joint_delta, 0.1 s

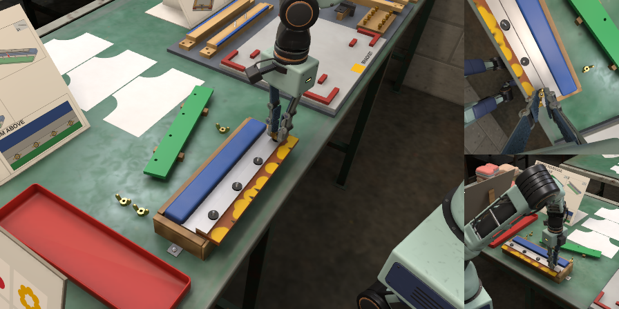R joints 43 43 57 118 -51 48 -51, 452 16 913, -1 0 -100, 100 10 -1, 14. Torso joints 386. Base. Camera 12 571 1520, 51 -49 -70, -65 -75 5

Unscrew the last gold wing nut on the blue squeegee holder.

R534539551497459538242486 B500500500
